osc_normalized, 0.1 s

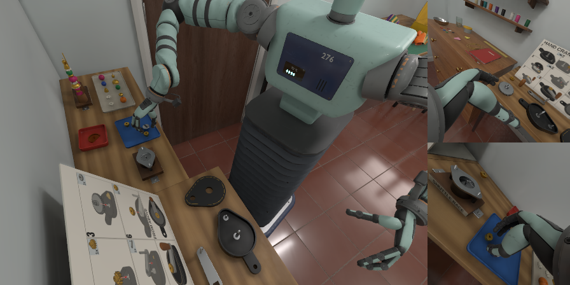R 446 -340 40, 0 0 -100, 98 -22 0, 28, tips 13 19 104, 20 60 106, 5 60 106. L 340 322 154, 54 -71 -45, -72 -67 19, 81, tips 13 10 103, 18 -89 104, 3 -89 105. Base. Camera 682 184 601, -50 -42 -76, -71 70 8

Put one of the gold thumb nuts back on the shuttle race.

[0.000, 0.000, 0.000, 0.000, 0.000, 0.000, 0.30, 0.000, 0.000, 0.000, 0.000, 0.001, -0.007, 0.000, 0.000, 0.000, 0.000, 0.000, 0.000, 0.000, 0.000, 0.000, -1.00, 0.000, 0.000, 0.000, 0.000, 0.000, 0.000, 0.000, 0.000, 0.000, 0.000, 0.000, 0.000]
